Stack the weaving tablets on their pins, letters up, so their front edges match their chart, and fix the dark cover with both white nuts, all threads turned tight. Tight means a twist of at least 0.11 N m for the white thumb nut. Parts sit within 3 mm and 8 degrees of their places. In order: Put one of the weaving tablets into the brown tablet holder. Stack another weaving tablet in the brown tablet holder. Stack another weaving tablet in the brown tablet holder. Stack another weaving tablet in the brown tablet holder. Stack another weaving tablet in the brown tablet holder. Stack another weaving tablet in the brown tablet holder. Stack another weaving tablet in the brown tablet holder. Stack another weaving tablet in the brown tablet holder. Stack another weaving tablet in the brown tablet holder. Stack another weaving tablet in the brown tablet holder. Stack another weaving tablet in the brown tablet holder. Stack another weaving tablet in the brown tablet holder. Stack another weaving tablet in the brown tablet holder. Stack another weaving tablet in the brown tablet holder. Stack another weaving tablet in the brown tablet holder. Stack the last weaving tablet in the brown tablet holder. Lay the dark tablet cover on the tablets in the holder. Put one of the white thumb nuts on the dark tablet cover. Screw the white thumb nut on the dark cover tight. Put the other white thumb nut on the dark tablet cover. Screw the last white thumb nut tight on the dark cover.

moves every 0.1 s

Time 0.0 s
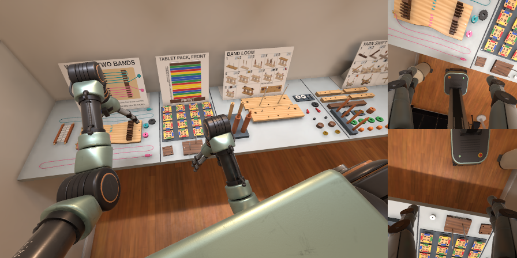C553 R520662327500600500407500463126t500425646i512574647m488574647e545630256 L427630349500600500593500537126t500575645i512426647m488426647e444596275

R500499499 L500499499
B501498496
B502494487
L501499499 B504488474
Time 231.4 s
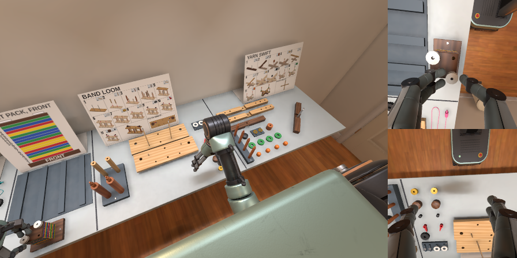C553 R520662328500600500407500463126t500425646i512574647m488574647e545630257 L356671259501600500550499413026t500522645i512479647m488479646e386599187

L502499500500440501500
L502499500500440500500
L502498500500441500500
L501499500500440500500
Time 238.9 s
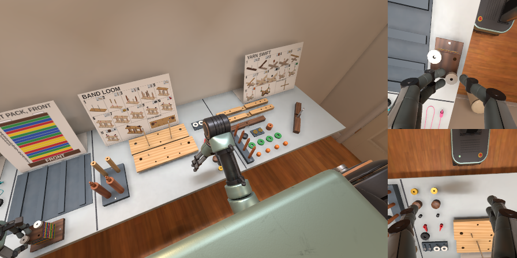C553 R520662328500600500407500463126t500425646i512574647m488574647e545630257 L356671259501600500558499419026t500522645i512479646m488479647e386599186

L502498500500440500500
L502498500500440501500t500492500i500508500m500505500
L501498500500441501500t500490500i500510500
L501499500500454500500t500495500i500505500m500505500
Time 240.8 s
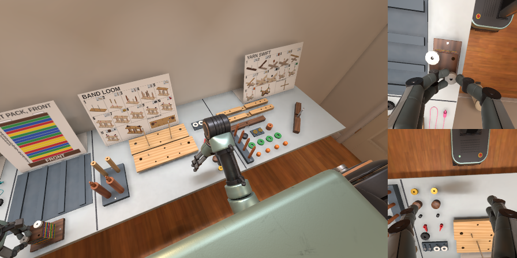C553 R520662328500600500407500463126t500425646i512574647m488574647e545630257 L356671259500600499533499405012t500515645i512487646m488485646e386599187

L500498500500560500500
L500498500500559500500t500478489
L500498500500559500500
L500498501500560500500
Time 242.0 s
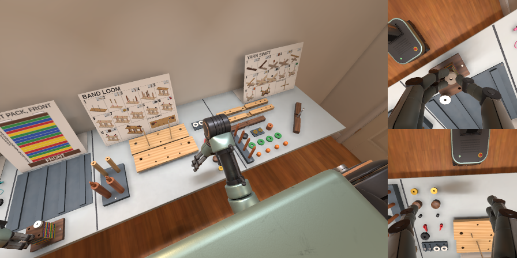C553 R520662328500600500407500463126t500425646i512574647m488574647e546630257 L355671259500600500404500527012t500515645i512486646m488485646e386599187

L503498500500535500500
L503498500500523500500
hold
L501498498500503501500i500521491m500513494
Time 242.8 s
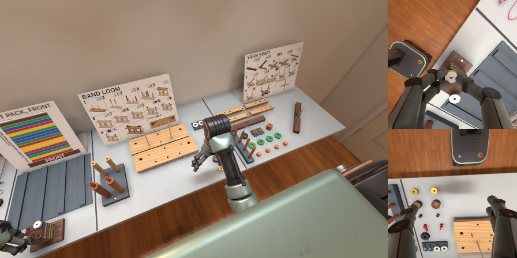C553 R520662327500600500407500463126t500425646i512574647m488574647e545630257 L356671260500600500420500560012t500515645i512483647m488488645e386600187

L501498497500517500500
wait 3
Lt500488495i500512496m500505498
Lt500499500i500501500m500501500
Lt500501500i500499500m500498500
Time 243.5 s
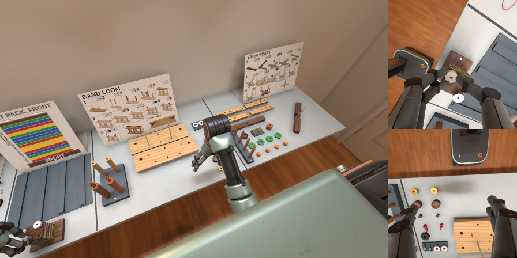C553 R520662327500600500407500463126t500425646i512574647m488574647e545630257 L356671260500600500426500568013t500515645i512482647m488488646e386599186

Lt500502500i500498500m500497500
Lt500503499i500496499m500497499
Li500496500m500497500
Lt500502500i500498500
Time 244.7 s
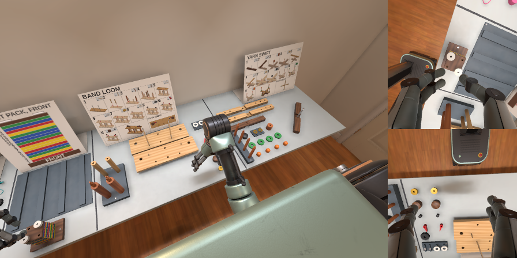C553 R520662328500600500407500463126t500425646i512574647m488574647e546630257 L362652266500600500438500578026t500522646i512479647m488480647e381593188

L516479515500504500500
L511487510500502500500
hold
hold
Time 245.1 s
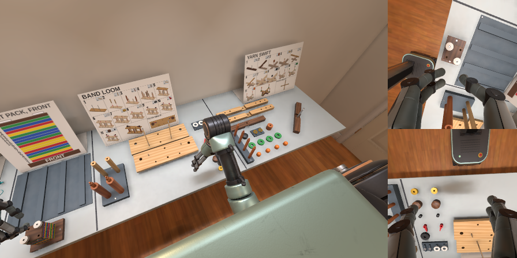C553 R520662327500600500407500463126t500425646i512574647m488574647e545630257 L365648269500600500440500580026t500522646i512479647m488479647e382597192

hold
hold
hold
hold
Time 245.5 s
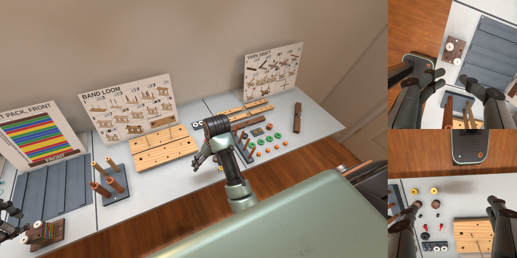C553 R520662328500600500407500463126t500425646i512574647m488574647e545630257 L365648269500600500440500580026t500522646i512479647m488479647e382597192

hold
hold
hold
hold
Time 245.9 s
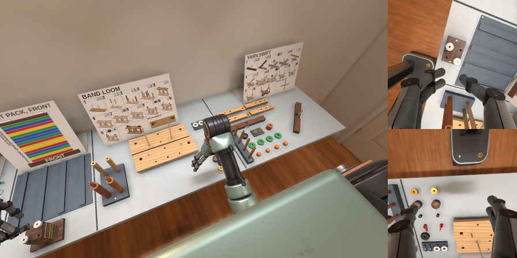C553 R520662328500600500407500463126t500425646i512574647m488574647e545630257 L365648269500600500440500580026t500522646i512479647m488479647e382597192

hold
L502499499
done
